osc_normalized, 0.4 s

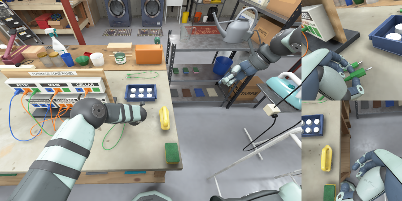R 462 -334 350, -19 80 -57, 59 -37 -72, 20, tips 14 17 91, 14 62 92, 5 37 62, -8 34 55. L 612 45 26, 47 -27 -84, -51 -86 -1, 4, tips 15 -27 90, 16 -47 92, 5 -38 53, -8 -36 47. Base. Head -8 49. Camera 132 -14 675, 65 -10 -75, -15 -99 0

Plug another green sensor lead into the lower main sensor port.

[0.000, 0.000, 0.000, 0.000, 0.000, 0.000, 0.51, 0.000, 0.000, 0.000, 0.000, 0.000, 0.000, 0.000, 0.000, 0.000, 0.000, 0.000, 0.000, 0.009, 0.010, 0.278, -0.049, 0.009, 0.037, 1.00, 0.000, 0.000, 0.000, 0.000, 0.000, 0.000, 0.000, 0.000, 0.000, 0.000, 0.000, 0.000, 0.000, 0.000, 0.000, 0.000, 0.000]
